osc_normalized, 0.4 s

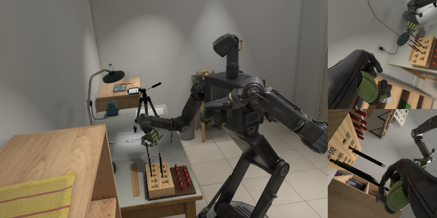R 481 -141 190, 77 59 -24, -61 79 -1, 0, tips 18 36 106, 20 52 108, 7 45 63, -10 43 56, -22 41 51. L 391 274 417, 34 -12 -93, -41 88 -26, 10, tips 18 -29 106, 18 -64 108, 7 -44 74, -10 -40 66, -21 -39 60. Base. Camera 952 1002 837, -43 -83 -34, -87 48 -8

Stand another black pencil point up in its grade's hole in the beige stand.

[-0.002, 0.004, -0.052, 0.000, 0.000, 0.000, 0.99, 0.000, 0.000, 0.000, 0.000, 0.000, 0.000, 0.000, 0.000, 0.000, 0.000, 0.000, 0.000, 0.000, 0.000, 0.000, 0.000, 0.000, 0.000, 0.000, 0.000, 0.000, 0.80, 0.000, 0.000, 0.000, 0.000, 0.000, 0.000, 0.000, 0.000, 0.000, 0.000, 0.000, 0.000, 0.000, 0.000, 0.000, 0.000, 0.000, 0.000]
